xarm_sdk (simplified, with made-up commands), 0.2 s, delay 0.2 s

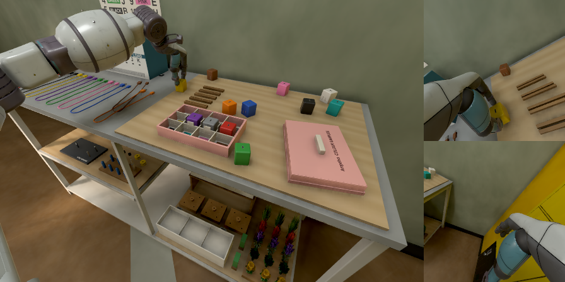R 635 -538 248, 0 0 -100, 100 0 0, 119, tips 21 -14 152, 30 130 154, 6 130 155. L 784 686 65, 4 2 -100, -92 -38 -4, 21, tips 21 -28 153, 23 -85 155, 9 -54 93. Base. Head 40 39. Camera 246 55 379, 59 50 -63, 64 -77 0
right.set_servo_cartesian([634.6, -538.4, 248.3, 180.0, 0.0, 90.0])
right.set_gripper_position(850)
right.move_thumb(21.3, -13.6, 151.9)
right.move_index(30.0, 129.6, 153.6)
right.move_middle(5.7, 130.3, 154.5)
left.set_servo_cartesian([784.1, 685.9, 65.1, -177.6, 0.0, -67.6])
left.set_gripper_position(151)
left.move_thumb(21.3, -28.1, 153.4)
left.move_index(22.9, -85.0, 155.4)
left.move_middle(8.8, -54.2, 92.9)
base.move(0.0, 0.0, 0.0)
head.move(40.0, 39.0)

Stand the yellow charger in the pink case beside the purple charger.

right.set_servo_cartesian([634.7, -538.2, 248.2, 180.0, 0.0, 90.0])
left.set_servo_cartesian([784.3, 685.8, 67.3, -177.6, 0.0, -67.6])
left.set_gripper_position(33)
left.move_thumb(22.3, -41.0, 150.6)
left.move_index(23.8, -73.7, 152.2)
left.move_middle(8.8, -54.4, 86.5)
base.move(-0.1, 0.0, 0.0)
head.move(39.9, 39.1)
